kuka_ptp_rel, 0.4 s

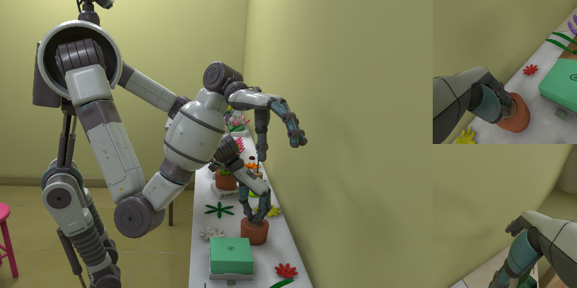R joints 24 27 29 133 148 102 -153, 434 -678 428, 12 -53 -84, 17 -82 55, 119, tips 21 -14 152, 30 130 154, 6 130 155. L joints 69 -3 -91 87 26 -62 58, 526 -402 83, 3 -7 -100, -74 67 -7, 0, tips 21 -48 153, 34 -68 154, 8 -66 154. Torso joints 555. Camera 31 -1378 692, 32 89 -31, 95 -32 4

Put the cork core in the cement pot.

L: GRIP(23.9)
L: SET_thumb({thumb_x -1.1, thumb_y 17.3, thumb_z 1.1})
L: SET_index({index_x 1.2, index_y -17.3, index_z 1.6})
L: SET_middle({middle_x 0.1, middle_y -17.3, middle_z 0.8})
